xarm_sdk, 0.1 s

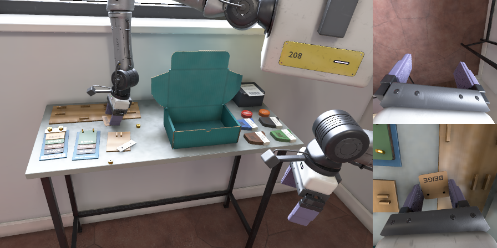R 89 -649 822, 7 -31 -95, -76 -64 15, 57. L 443 -36 963, 2 -16 -99, -100 -9 0, 94. Base. Camera 900 -199 1395, -82 -16 -54, -25 97 8
right.set_servo_cartesian([88.7, -648.9, 822.1, 171.1, -16.0, -47.6])
right.set_gripper_position(511)
left.set_servo_cartesian([443.1, -36.5, 963.1, -179.9, -9.0, -84.9])
left.set_gripper_position(850)
base.move(0.0, 0.0, 0.0)

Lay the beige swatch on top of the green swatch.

right.set_servo_cartesian([88.5, -649.1, 823.0, 171.0, -16.0, -47.3])
right.set_gripper_position(403)
left.set_servo_cartesian([443.0, -36.5, 963.2, -179.9, -9.1, -84.9])
base.move(0.2, 0.1, 0.0)
